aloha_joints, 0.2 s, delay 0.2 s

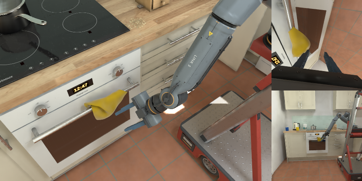R joints -85 46 106 -105 26 84, 260 693 693, 47 48 -74, -84 0 -54, 66. Torso joints 504. Camera -189 947 1515, 52 -37 -77, -59 -81 -1
[-1.480, 0.804, 1.849, -1.827, 0.459, 1.466, 0.51, 0.504]

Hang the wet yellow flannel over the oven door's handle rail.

[-1.500, 0.840, 1.815, -1.739, 0.332, 1.474, 0.54, 0.504]
